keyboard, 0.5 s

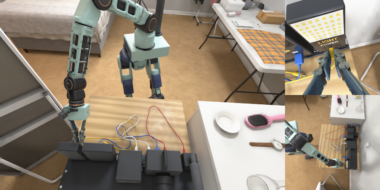R -268 670 226, -1 79 -62, -100 0 2, 10. Camera 735, 4 79 61, 100 -6 0

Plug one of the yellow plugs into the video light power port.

> r1 s5 x10
